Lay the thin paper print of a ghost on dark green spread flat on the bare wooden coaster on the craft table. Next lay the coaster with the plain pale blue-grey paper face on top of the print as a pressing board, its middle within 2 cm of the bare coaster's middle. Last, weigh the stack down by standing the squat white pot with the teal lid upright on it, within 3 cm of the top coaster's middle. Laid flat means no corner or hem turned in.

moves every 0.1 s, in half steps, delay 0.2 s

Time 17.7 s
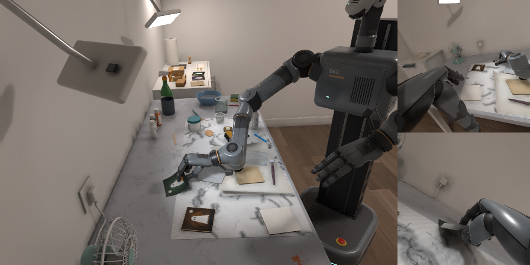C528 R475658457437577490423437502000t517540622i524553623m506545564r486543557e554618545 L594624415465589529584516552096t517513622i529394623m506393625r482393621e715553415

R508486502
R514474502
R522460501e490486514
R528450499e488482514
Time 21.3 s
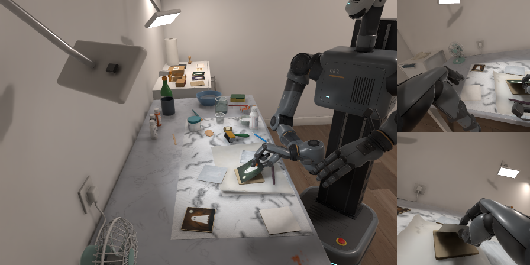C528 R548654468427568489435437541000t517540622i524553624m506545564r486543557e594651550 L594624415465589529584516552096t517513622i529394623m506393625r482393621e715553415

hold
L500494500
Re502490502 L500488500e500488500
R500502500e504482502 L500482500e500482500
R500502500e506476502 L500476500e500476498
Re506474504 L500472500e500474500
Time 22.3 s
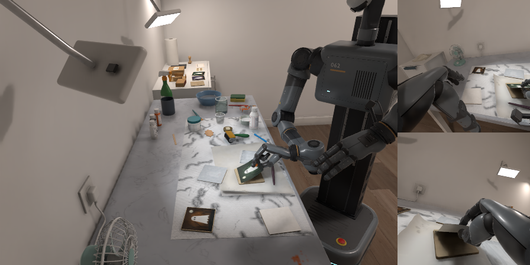C528 R548654468427568490435436541000t517540622i524553624m506545564r486543557e596645551 L594617415465589529584516552096t517513622i529394623m506393625r482393621e715546415

Re508460500 L500458500e500458500
Re508460498 L500458500e500458500
Re508460498 L500458500e500458500
Re506460496 L500458500e500458500
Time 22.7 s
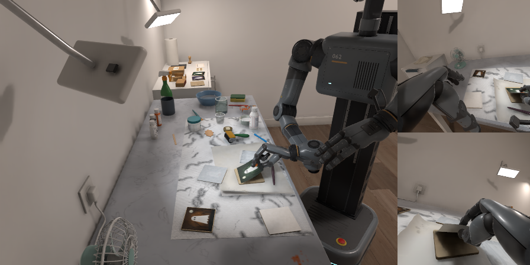C528 R547654468427568490435436542000t517540622i524553624m506545564r486543557e597636551 L594608415465589529584516552096t517513622i529394623m506393625r482393621e715537415

Re506460496 L500460500e500460500
Re506462494 L500464500e500464500
R500500500e506468494 L500468500e500468500
Re504474494 L500474500e500474500
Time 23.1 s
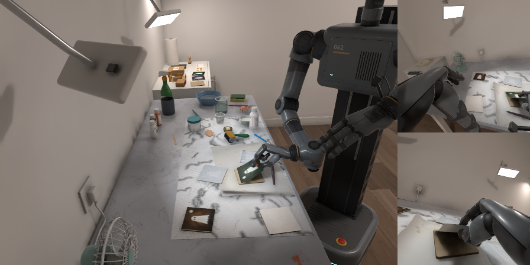C528 R547654468427568490435436542000t517540622i524553624m506545564r486543557e599627550 L594599415465589529584516552096t517513622i529394623m506393625r482393621e715528415

Re504478496 L500478500e500478500
R500498500 L500482500e500482500
L500488500
R502498500
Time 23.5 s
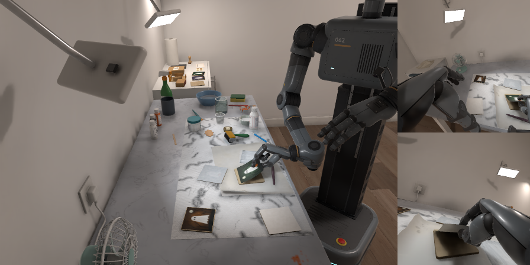C528 R547654468427568490435436542000t517540622i524553624m506545564r486543557e600621549 L594593415465589529584516552096t517513622i529394623m506393625r482393621e715522415

hold
hold
hold
R496502500
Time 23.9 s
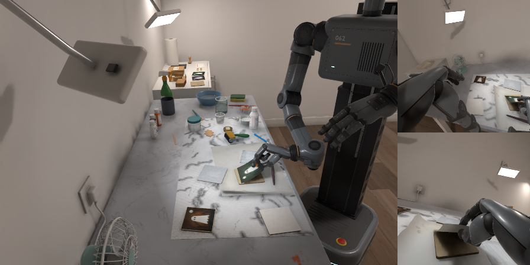C528 R548654468427568490435437541000t517540622i524553624m506545564r486543557e600620549 L594592415465589529584516552096t517513622i529394623m506393625r482393621e715520415

R494506500
R492506500
R492506498500500498500
R492504500502494488500t501504499i500496498
R492500502505486478500i500496499
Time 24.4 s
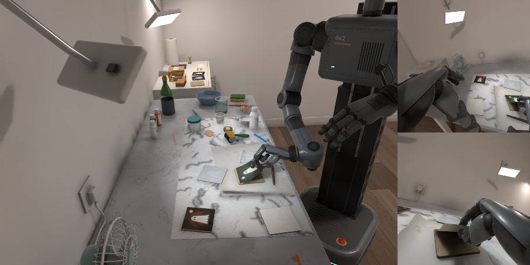C528 R547655468427568490435437542000t517540622i524553624m506545564r486543557e600620549 L594592415465589529584516552096t517513622i529394623m506393625r482393621e715520415

R492498504505482474500t501502500i500498500m500499502r500499502
R492496502505482472500t500496501i500503501m500498507r500499505
R492498502507484472500t500493501i501507501m500500508r500498509
R494500500507484472500t500494501i500506501m500501507
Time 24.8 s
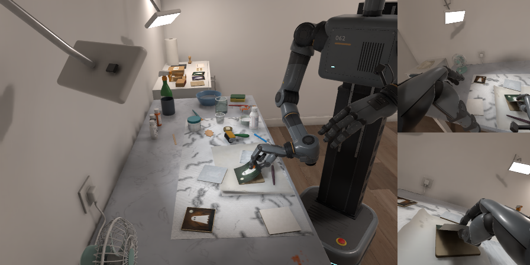C528 R545656468438577486424445534000t517540622i524553624m506545564r486543557e598620554 L594592415465589529584516552096t517513622i529394623m506393625r482393621e715520415

R496502500507482472500t500492501i501507501m500500506r500499505
R496500500505482472500t500497500i500503500
R494500500505484472500t500495500i500505500e489494516
R496504500507484472500t500499500i500501500r500500501
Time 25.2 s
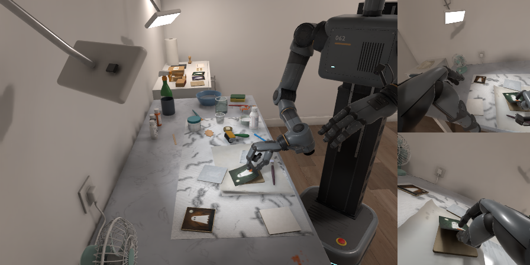C528 R545657468458589483410462521002t517533624i525560625m506544573r487541566e597620560 L594592415465589529584516552096t517513622i529394623m506393625r482393621e715520415

R498504498507482472500t500495500i500505500
R500506498505482472500t500498500i500502500
R500504498505484472500t500494500i500505500
R502506498507484472500t500498500i500501500
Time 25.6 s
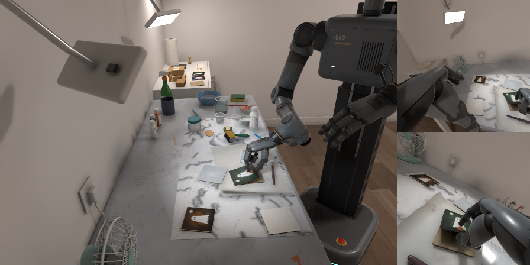C528 R545658468481597484402482507007t517530624i525564625m506543575r487540567e595619562 L594592415465589529584516552096t517513622i529394623m506393625r482393621e715520415

R502506498507484472500t500494500i500505500
R504506498505484474500t500498500i500502500
R506504498503490484500t500494500i500506500
R506500500t500499500i500501500
